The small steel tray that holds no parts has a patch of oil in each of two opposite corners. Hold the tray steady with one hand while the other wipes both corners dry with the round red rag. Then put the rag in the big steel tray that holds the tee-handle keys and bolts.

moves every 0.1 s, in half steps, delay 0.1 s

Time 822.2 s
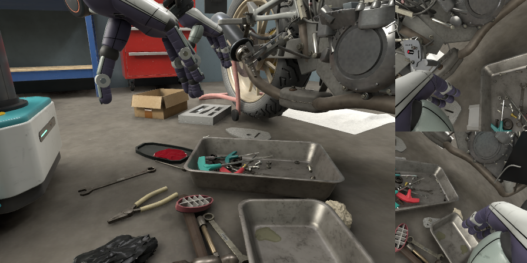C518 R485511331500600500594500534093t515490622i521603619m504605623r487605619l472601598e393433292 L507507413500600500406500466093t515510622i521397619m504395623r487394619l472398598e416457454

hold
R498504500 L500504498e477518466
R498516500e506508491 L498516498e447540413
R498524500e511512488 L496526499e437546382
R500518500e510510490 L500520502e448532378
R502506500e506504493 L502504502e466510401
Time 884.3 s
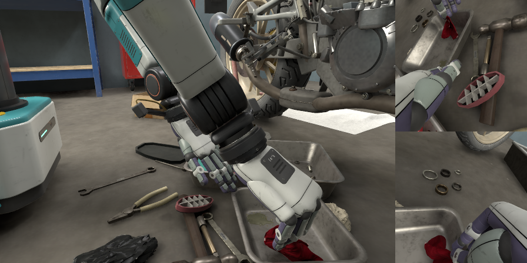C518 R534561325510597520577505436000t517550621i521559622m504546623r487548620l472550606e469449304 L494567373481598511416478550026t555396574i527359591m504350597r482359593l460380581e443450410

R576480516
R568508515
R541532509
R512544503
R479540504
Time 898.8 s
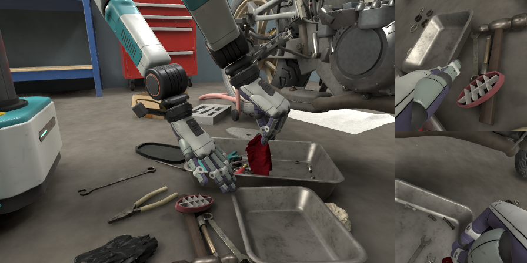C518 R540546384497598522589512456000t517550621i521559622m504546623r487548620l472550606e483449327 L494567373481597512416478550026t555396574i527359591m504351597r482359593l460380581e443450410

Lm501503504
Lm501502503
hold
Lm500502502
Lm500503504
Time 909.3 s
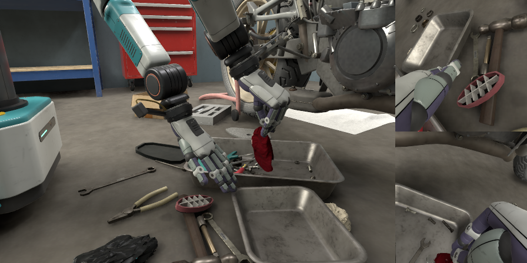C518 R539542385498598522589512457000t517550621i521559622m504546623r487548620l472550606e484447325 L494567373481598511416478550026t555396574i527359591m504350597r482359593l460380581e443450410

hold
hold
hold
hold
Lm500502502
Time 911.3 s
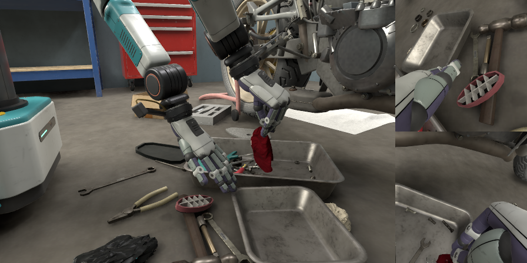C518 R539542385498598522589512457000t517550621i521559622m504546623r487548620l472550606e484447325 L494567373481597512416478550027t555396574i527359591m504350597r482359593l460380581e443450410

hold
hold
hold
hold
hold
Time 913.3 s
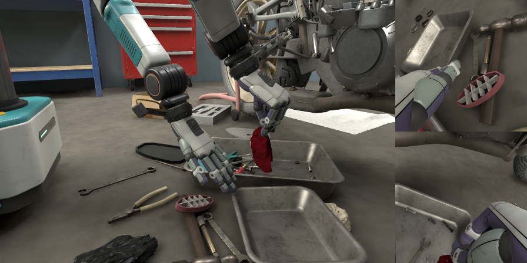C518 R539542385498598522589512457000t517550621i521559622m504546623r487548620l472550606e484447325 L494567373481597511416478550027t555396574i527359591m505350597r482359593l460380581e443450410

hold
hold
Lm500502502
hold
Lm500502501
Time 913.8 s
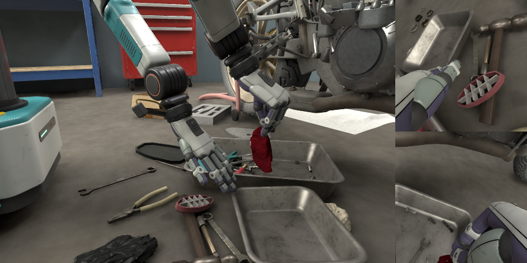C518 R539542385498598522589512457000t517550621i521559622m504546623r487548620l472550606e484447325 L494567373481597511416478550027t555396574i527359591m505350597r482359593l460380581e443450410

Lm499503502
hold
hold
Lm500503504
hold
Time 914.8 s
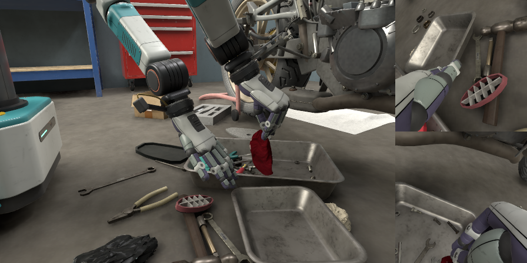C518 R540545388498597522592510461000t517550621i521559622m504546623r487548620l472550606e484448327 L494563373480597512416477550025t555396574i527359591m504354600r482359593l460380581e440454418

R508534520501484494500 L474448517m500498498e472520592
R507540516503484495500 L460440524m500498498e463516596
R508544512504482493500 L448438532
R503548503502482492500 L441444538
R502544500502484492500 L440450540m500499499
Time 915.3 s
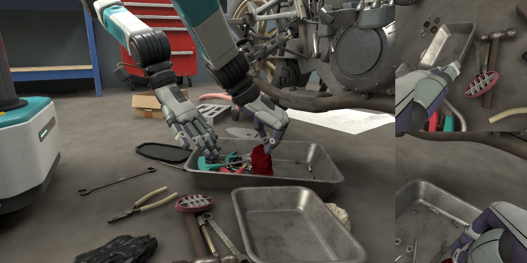C518 R543556392501597524597505477000t517550621i521559622m504546623r487548620l472550606e482451339 L484548380480597512416477550026t555396574i527359591m504351597r482359593l460380581e431460444

R502538498502486492500 L443454539
R502528498501490496500 L450460534
R500514498500494498500 L460468526
L470478518
L486488509
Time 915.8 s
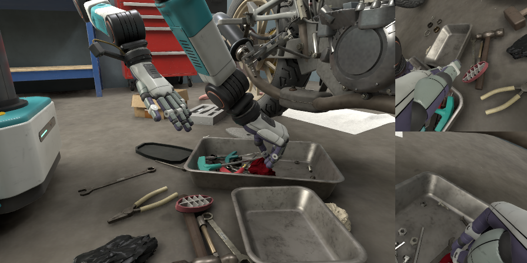C518 R543564392502597526599502487000t517550621i521559622m504546623r487548620l472550606e478453353 L470538389480597512416477550027t555396574i527359591m504350596r482359593l460380581e418459461

hold
hold
hold
hold
hold
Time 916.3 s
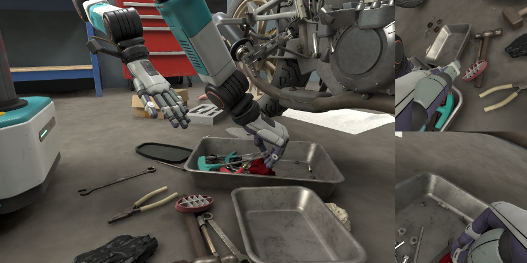C518 R543564392502597525599501487000t517550621i521559622m504546623r487548620l472550606e478453353 L469537390480597512416477550027t555396574i527359591m504350596r482359593l460380581e416459463

Rt500511494i500495498m500498498l500501500
Rt499498499i500502500m499510502r499510502l498508502
Rt498479501i500512501m499520501r499521501l498520502
Rt498469502i500518501m499531502r499527499l500526500
Rt499472501i500514500m501519499r501519498
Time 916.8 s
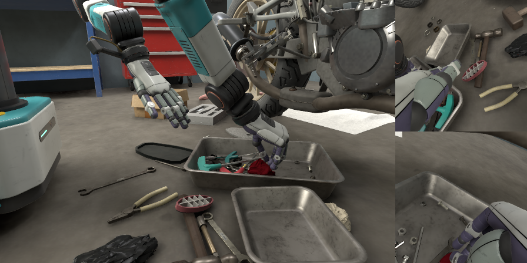C518 R543564392502597525599501487008t516539621i521566623m503560624r486563622l470564608e478453353 L469537390480597512416477550027t555396574i527359591m504350596r482359593l460380581e416459463

Rm501512499
Rr501504499l501504499
Rt500498500i500501500
Rr500501500
Rl500501500
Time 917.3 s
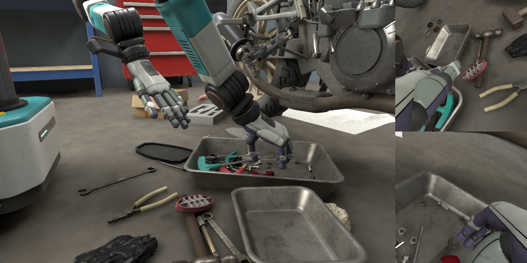C518 R543564392502597525599501487044t515518622i521577623m504577623r487578619l472579607e478453353 L469537390480597512416477550027t555396574i527359591m504350596r482359593l460380581e416459463

R500494500
R500478500
R498460500
R495442497e524484405
R487430493
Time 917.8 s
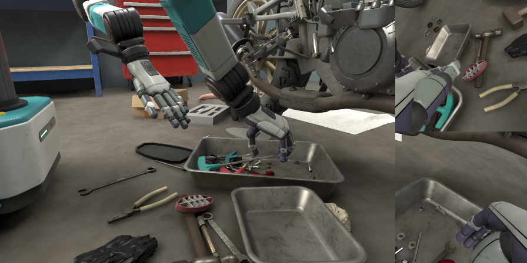C518 R543558392502597525599501487045t515518622i521578623m504577623r487578619l472580607e480452343 L469537390480597512416477550027t555396574i527359591m504350596r482359593l460380581e416459463

R470424487
R454422484
R447430478e498474416
R449442479
R457456483
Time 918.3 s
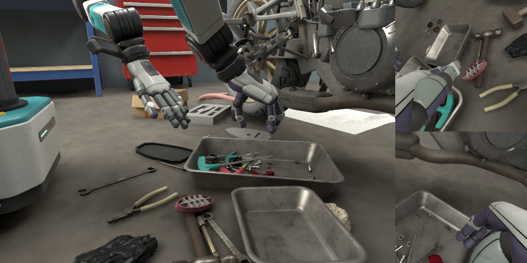C518 R533538387503597525599501487045t515518622i521578623m504577623r487578619l472580607e482446316 L469537390480597512416477550027t555396574i527359591m504350596r482359593l460380581e416459463

R468468487
R485484495
hold
hold
hold
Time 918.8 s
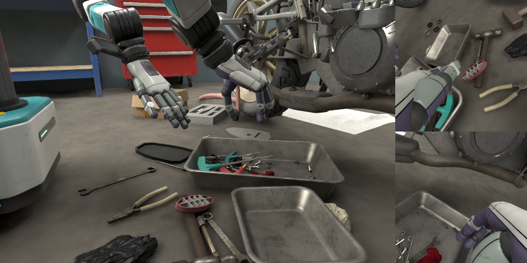C518 R527532384502597525599501487045t515518622i521578623m504577623r487578619l472580607e481443308 L469537390480597512416477550027t555396574i527359591m504350596r482359593l460380581e416459463

R500498500
hold
hold
hold
hold
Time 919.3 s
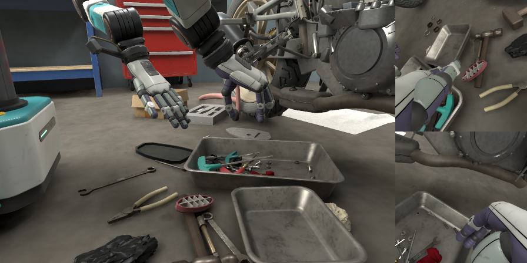C518 R527532384502597525599501487045t515518622i521578623m504577623r487578619l472580607e481443308 L469537390480597512416477550027t555396574i527359591m504350596r482359593l460380581e416459463

hold
hold
hold
hold
hold
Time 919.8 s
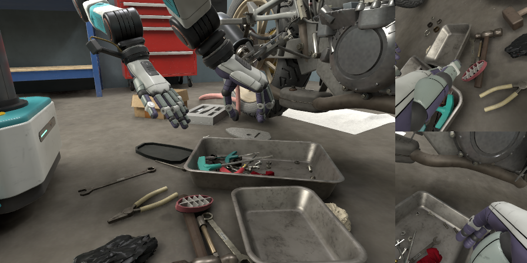C518 R527532384502597525599501487045t515518622i521578623m504577623r487578619l472580607e481443308 L469537390480597512416477550027t555396574i527359591m504350596r482359593l460380581e416459463

hold
hold
hold
hold
hold
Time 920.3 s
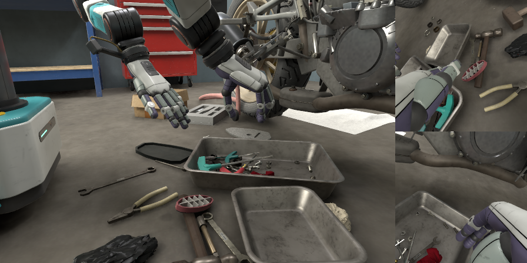C518 R527532384502597525599501487045t515518622i521578623m504577623r487578619l472580607e481443308 L469537390480597512416477550027t555396574i527359591m504350596r482359593l460380581e416459463

done
